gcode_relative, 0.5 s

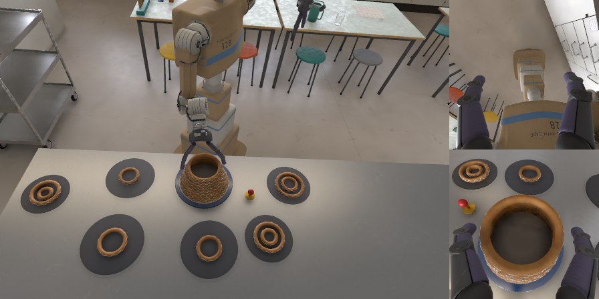R 329 -643 126, 48 -57 -67, -76 -65 0, 126, tips 0 -85 140, 0 85 140. L 399 71 412, 1 0 -100, 0 -100 0, 126, tips 0 75 146, 0 -74 147. Base. Camera 651 -1181 994, -26 58 -77, 87 48 8

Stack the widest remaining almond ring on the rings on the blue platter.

T1 G91 G1 X48.2 Y26.4 Z35.7 A0.1 B-0.2 C5.2 S126.1
T1 M100 (thumb) 0.0 6.9 3.3
T1 M100 (index) 0.0 -12.0 5.7
